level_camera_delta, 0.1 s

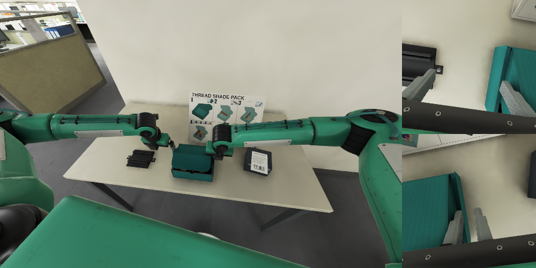R 81 545 370, 3 96 26, 99 0 -12, 20. L -193 536 413, 5 97 23, 99 -1 -16, 110. Base. Head 14 46. Camera 649, 0 72 69, 100 0 0

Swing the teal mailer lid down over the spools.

R500500500500500500501 L499479527489511498500 B500500500
